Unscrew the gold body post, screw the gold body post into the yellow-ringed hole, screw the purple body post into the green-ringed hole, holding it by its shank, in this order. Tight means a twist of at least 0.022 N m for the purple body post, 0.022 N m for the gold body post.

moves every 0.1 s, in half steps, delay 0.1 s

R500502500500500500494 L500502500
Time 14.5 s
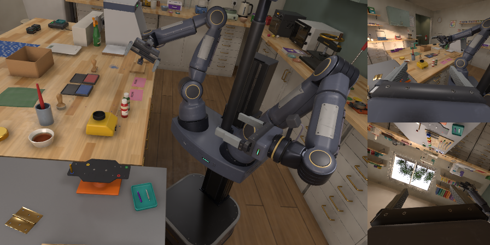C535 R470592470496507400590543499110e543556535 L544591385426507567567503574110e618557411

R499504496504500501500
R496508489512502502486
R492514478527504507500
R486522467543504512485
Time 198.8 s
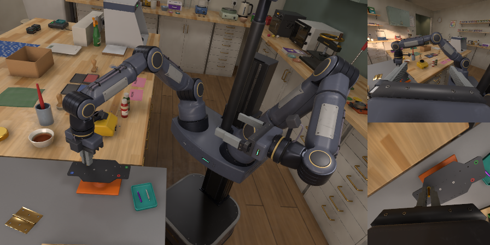C535 R438658395500600500592500460015e478584461 L544591385426507566567503574110e618557411

R502502502
hold
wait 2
R500500500500476500500
R500500500500446500500
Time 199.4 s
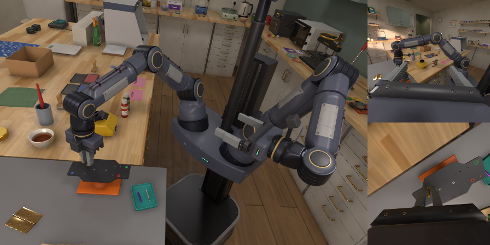C535 R438658396500600500592500462015e478584461 L544591385426507566567503574110e618557411

R502502502500416500500
R502502502500394500500
R500502502500384500500
R500500502500384500500e479510512
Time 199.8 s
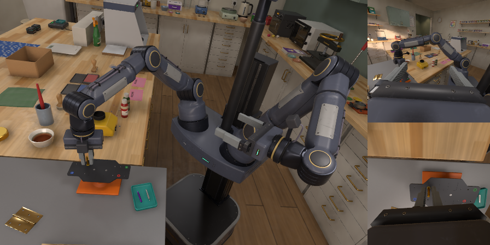C535 R438658395500600500596500528015e476585463 L544591385426507566567503574110e618557411

R502500502500382500500
R502502502500380500500
R502502502500384500500
R502502502500382500500
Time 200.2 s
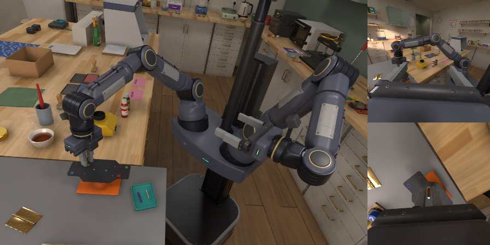C535 R438658395500600500539500592015e472587465 L544591385426507566567503574110e618557411

R500502502500384500500
R502500500500382500500e482514509
R502500500500380500500
R500502502500382502500
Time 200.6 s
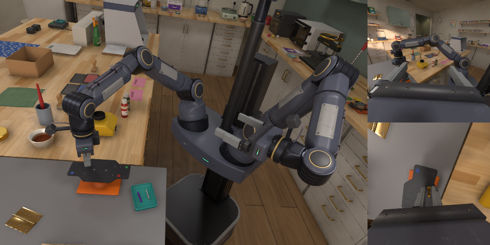C535 R438658395500600500453500588015e469589467 L544591385426507566567503574110e618557411

R500502502500380502500
R502500502500380500500
R502500502500382500500
R500500502500382500500
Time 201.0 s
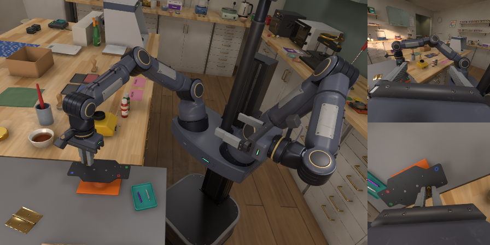C535 R438658395500600500402500519015e466591468 L544591385426507566567503574110e618557411

R502502502500384500500e485516505
R502502500500380500500
R500502502500382502500
R502500502500384502500
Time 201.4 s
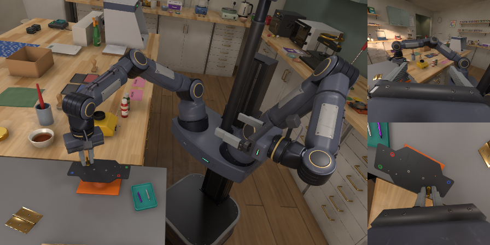C535 R438658395500600500417500444015e463594469 L544591385426507566567503574110e618557411

R502500502500382500500
R500500502500380500500
R500502500500384500500e489516504
R502502500500386500500
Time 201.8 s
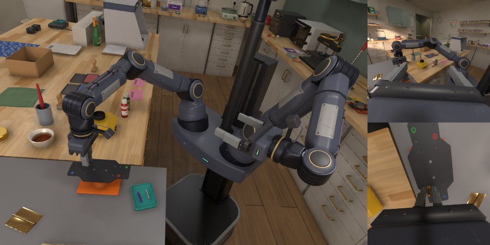C535 R438658396500600500490500401015e462596470 L544591385426507566567503574110e618557411

R502502502500408500500
R502500502500434500485
R502500500500462500500
hold
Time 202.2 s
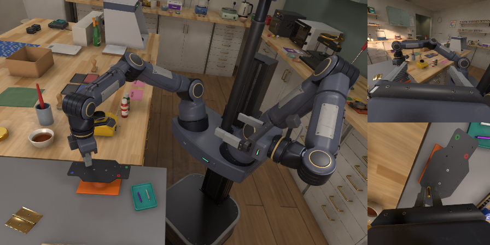C535 R438658395500600500559500419015e460598470 L544591385426507566567503574110e618557411

hold
hold
hold
R502502502500504500500
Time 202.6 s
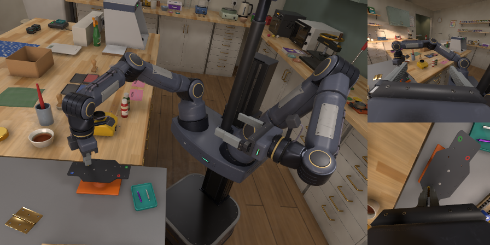C535 R438658395500600500561500421005e460598470 L544591385426507566567503574110e618557411

R502502502500524500500
R502502502500550500500
R502502502500582500500e504496501
R502502502500606500500
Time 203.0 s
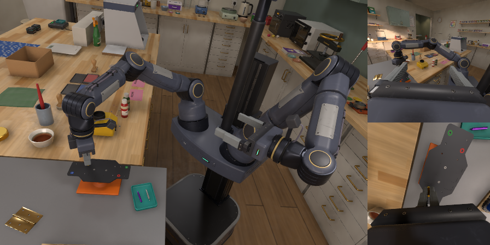C535 R438658395500600500538500407005e461598470 L544591385426507566567503574110e618557411

R502502502500616500500
R502502500500618500500
R502502500500618500500e507492497
R502502500500620500500
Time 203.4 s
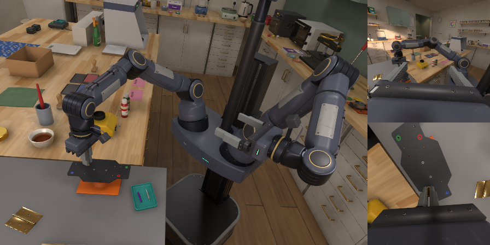C535 R438658396500600500453500412005e462595470 L544591385426507566567503574110e618557411

R502502500500618500500
R502502500500620500500
R502502500500618500500
R500502500500616500500
